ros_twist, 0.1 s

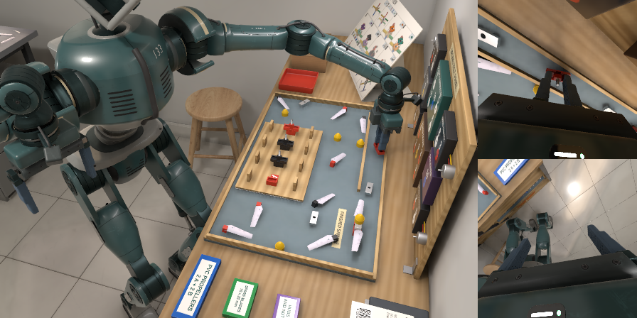R 280 -302 1059, 0 0 -100, 4 -100 0, 110. L 528 513 813, 0 0 -100, 72 -69 0, 23. Base. Camera 910 -468 1589, -54 54 -65, 73 69 -3

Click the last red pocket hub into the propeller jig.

right_twist: {linear: {x: 0.000, y: 0.000, z: 0.000}, angular: {x: 0.00, y: 0.00, z: 0.00}}
right_gripper: {position: 0.110}
left_twist: {linear: {x: 0.000, y: 0.000, z: 0.000}, angular: {x: 0.00, y: 0.00, z: 0.00}}
left_gripper: {position: 0.023}
cmd_vel: {linear: {x: 0.000, y: 0.000}, angular: {z: 0.00}}
